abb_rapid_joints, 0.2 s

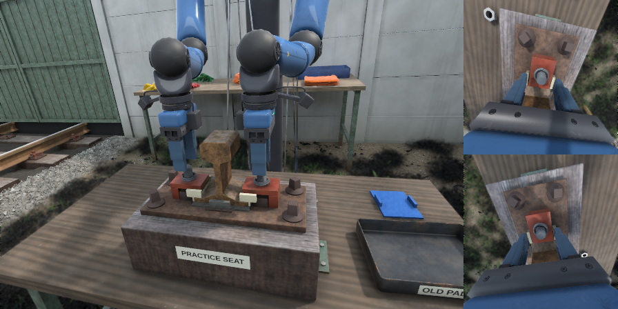R joints -16 27 71 0 -98 -76, 575 -76 241, 0 0 -100, -100 -2 0, 54. L joints -13 25 74 0 -99 -76, 571 101 240, 0 0 -100, 100 2 0, 54. Torso joints 820. Base. Camera 1072 192 486, -87 -27 -40, -27 96 -7
T_ROB_R: MoveAbsJ [-15.8,26.6,71.5,0.0,-98.1,-75.5], vmax, fine, tool0;
T_ROB_R: g_MoveTo 53.5;
T_ROB_L: MoveAbsJ [-13.1,24.7,74.4,0.0,-99.2,-76.0], vmax, fine, tool0;
T_ROB_L: g_MoveTo 53.5;
Set_torso [819.8];
Set_base [0.0,0.0,0.0];

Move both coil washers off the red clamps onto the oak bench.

T_ROB_R: MoveAbsJ [-15.8,26.7,67.7,0.0,-94.4,-75.5], vmax, fine, tool0;
T_ROB_L: MoveAbsJ [-13.1,24.5,71.1,-0.1,-95.3,-76.0], vmax, fine, tool0;
Set_base [0.0,0.1,0.0];
